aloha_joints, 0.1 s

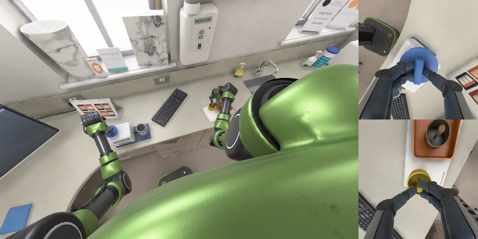R joints 46 14 82 34 -74 120, 483 -549 127, 0 -1 -100, -98 -19 0, 3, tips 0 -11 146, 12 9 147, -12 10 147. L joints 2 12 96 -13 -73 -159, 592 255 188, -5 -2 -100, 92 38 -5, 11, tips 0 14 145, 12 -13 146, -12 -13 146. Torso joints 833. Base. Head -27 62. Camera 91 -31 949, 41 -21 -89, -45 -89 0
[0.027, 0.215, 1.669, -0.229, -1.274, -2.780, 0.08, 0.000, 0.014, 0.145, 0.012, -0.013, 0.146, -0.012, -0.013, 0.146, 0.799, 0.246, 1.439, 0.589, -1.293, 2.103, 0.03, 0.000, -0.011, 0.146, 0.012, 0.009, 0.147, -0.012, 0.010, 0.147, 0.833, 0.000, 0.000, 0.000, -0.471, 1.086]

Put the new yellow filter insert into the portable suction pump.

[0.027, 0.215, 1.670, -0.229, -1.274, -2.780, 0.00, 0.000, 0.001, 0.140, 0.012, -0.003, 0.142, -0.012, -0.001, 0.141, 0.799, 0.251, 1.525, 0.576, -1.372, 2.157, 0.00, 0.000, -0.007, 0.144, 0.012, 0.006, 0.146, -0.012, 0.005, 0.145, 0.833, 0.000, 0.000, 0.000, -0.471, 1.086]
